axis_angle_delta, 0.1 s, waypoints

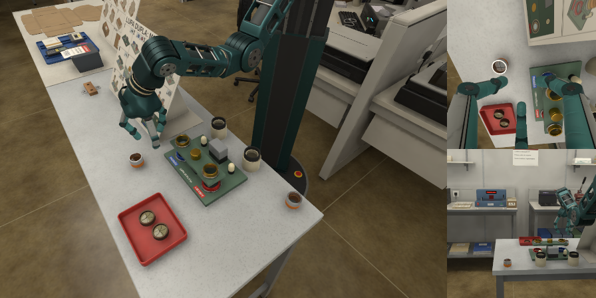R 540 -283 112, -1 1 -100, -34 94 1, 56, tips 0 -36 152, 31 18 152, -32 18 153. Base. Camera 939 77 588, -65 -23 -73, -35 94 1

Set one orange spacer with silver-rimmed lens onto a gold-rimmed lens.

position: 2.9 -4.8 -4.0; rotation: -0.03 -0.08 1.00 11.3; thumb: 0.0 0.1 0.0; index: 0.0 0.0 0.0; middle: 0.1 -0.1 -0.1
base: 0.0 0.0 0.0
